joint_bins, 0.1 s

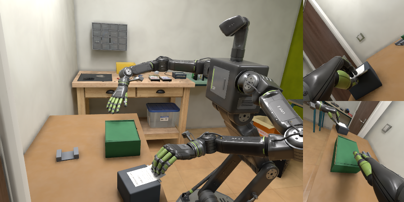R joints 89 35 -97 68 122 -52 -41, 593 -125 113, -6 10 -99, 46 89 6, 29, tips 56 104 74, 26 143 97, 4 153 102, -18 145 97, -40 123 85. L joints 17 72 -48 119 -31 -59 103, 510 378 85, 68 19 -71, -68 -20 -70, 6, tips 15 -37 125, 21 -58 125, 4 -58 125, -12 -58 122, -27 -62 110. Torso joints 446. Base. Camera 680 984 547, -21 -93 -32, -98 20 5

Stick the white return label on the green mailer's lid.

128 128 128 128 128 128 128 77 128 128 128 128 128 128 128 128 128 128 128 128 128 128 128 128 128 128 129 128 127 128 0 128 127 128 128 129 128 128 129 128 128 129 128 128 130 128 128 128 128 128
